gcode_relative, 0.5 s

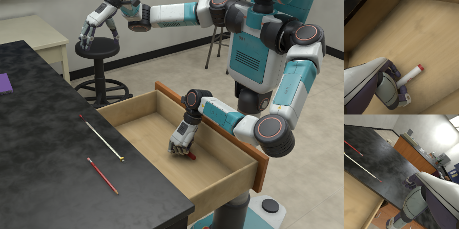R 513 -269 1313, 0 0 -100, 100 0 0, 93, tips 15 -10 122, 21 103 119, 4 105 123, -13 105 119, -28 101 98. L 337 -5 948, -31 0 -95, -95 0 31, 10, tips 17 -27 104, 18 -69 104, 7 -35 85, -9 -30 76, -18 -32 68. Camera 1047 801 1810, -52 -65 -55, -80 60 4

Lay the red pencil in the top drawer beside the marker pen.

T2 G91 G1 X34.9 Y7.3 Z53.2 A-0.1 B-1.6 C0.0 S6.5
T2 M100 (thumb) -0.5 -3.0 0.2
T2 M100 (index) 0.4 5.8 -0.2
T2 M100 (little) -0.3 -0.8 2.0
